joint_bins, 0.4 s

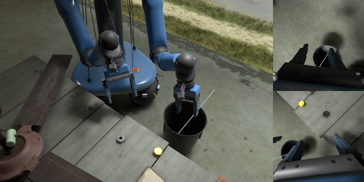R joints -28 31 111 -8 -108 -165, 592 28 591, 54 15 -83, 17 -98 -6, 94. L joints 6 31 98 -5 -110 131, 635 298 509, 31 12 -94, -60 -75 -29, 64. Torso joints 178. Camera 1170 11 1251, -67 9 -74, 12 99 0

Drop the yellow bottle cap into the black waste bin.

128 128 128 128 128 128 255 113 148 107 156 153 191 174 128
